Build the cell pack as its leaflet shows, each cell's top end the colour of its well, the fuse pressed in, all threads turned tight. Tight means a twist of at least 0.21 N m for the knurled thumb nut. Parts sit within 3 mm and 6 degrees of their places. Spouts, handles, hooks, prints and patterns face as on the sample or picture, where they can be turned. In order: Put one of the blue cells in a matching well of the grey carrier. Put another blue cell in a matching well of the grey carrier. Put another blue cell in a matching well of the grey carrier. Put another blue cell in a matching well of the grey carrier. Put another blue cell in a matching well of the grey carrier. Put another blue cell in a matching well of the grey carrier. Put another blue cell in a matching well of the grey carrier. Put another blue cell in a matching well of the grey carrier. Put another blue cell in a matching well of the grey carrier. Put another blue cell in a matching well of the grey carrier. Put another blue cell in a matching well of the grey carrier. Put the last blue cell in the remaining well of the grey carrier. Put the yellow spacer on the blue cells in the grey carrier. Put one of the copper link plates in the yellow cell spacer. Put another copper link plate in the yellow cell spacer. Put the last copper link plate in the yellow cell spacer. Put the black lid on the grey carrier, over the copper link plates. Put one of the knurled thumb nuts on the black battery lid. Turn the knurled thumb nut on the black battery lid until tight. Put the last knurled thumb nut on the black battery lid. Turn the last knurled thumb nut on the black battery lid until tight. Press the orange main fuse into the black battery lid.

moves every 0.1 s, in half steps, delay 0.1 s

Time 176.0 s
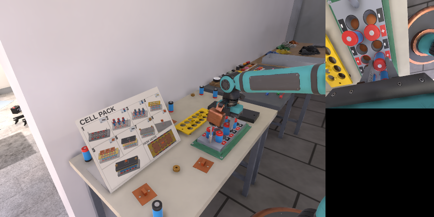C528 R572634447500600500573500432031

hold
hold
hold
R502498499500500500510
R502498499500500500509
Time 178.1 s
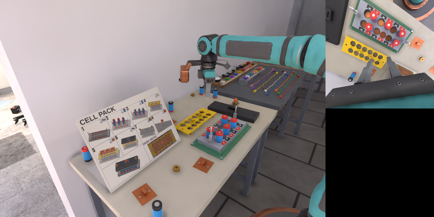C528 R545592466500600499486499401040

R413414558502580499500
R414416556500578500500
R425428548500568500500
R443444537501554502500
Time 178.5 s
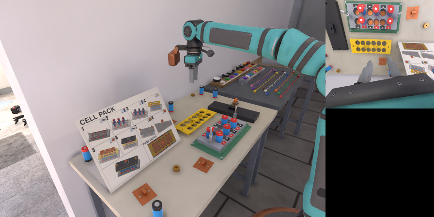C528 R532579475500600500448500414040

R464464522501534502500
R483480511500518500500
hold
hold
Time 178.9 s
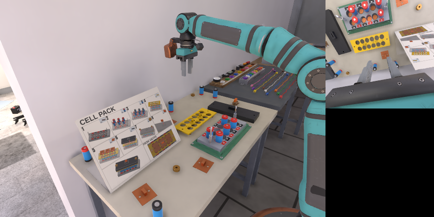C528 R526573479500600500432500427040

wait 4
R500498496
hold
hold
hold
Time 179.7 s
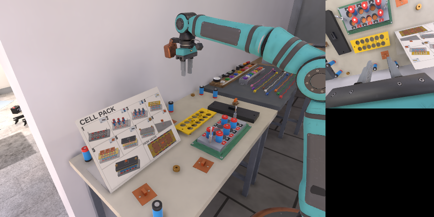C528 R526573479500600500432500427040

hold
B501506502
B504516505
B507529509
B509540513
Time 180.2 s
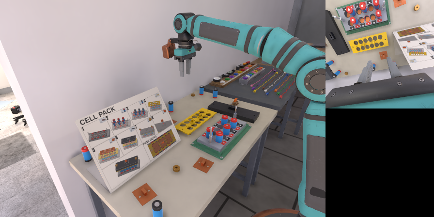C528 R522573475500600499433500426040

B511550517
B512559519
B514565521
B514568522
